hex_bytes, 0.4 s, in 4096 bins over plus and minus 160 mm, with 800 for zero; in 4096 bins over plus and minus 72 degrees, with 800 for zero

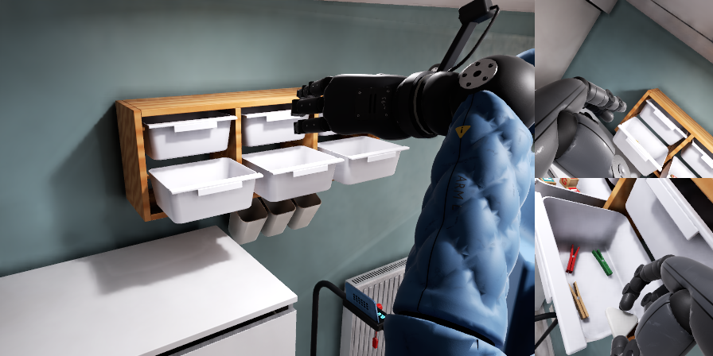R 436 306 1353, 0 100 -2, -95 1 31, 16, tips 17 23 108, 26 67 110, 6 44 66, -13 41 59. L 106 84 556, 7 28 96, 100 2 -8, 96, tips 17 13 122, 29 -106 123, 6 -107 125, -18 -107 121. Camera 1827, 0 32 95, 100 0 0

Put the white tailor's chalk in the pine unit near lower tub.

93C9AF8187BE70B688FCE8008008008008008008008008008008008008007F8808800800800000800800800800800800800800800800800800
